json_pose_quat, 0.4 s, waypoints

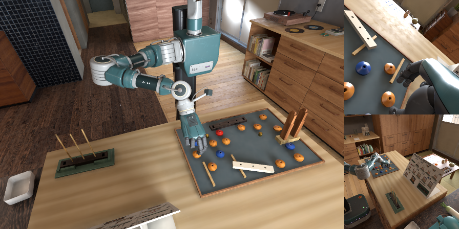R 525 -185 871, 1 2 -100, 100 2 1, 46, tips 15 16 124, 24 77 125, 6 77 125, -10 40 66, -22 39 60. Base. Camera 980 -398 1444, -74 20 -64, 30 95 -6
{"arm": {"position": [0.525, -0.185, 0.871], "rotation": [0.002, -0.700, -0.714, -0.012], "gripper": 0.046, "thumb": [0.015, 0.016, 0.124], "index": [0.024, 0.077, 0.125], "middle": [0.006, 0.077, 0.125], "ring": [-0.010, 0.040, 0.066], "little": [-0.022, 0.039, 0.060]}, "base": [0.000, 0.000, 0.000]}

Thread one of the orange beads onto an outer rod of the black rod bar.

{"arm": {"position": [0.525, -0.186, 0.823], "rotation": [0.002, -0.668, -0.744, -0.003], "little": [-0.021, 0.039, 0.060]}}
